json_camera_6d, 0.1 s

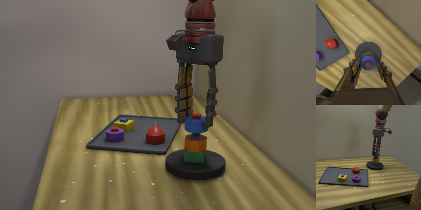R 86 23 867, -1 97 26, 76 17 -62, 49. Camera 1228, 0 -97 -25
{"arm": {"position": [0.086, 0.023, 0.867], "rotation": [0.648, -0.190, 0.738, 0.762, 0.174, -0.624], "gripper": 0.049}}

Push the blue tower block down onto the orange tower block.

{"arm": {"position": [0.085, 0.030, 0.869], "rotation": [0.648, -0.191, 0.738, 0.762, 0.174, -0.624], "gripper": 0.041}}
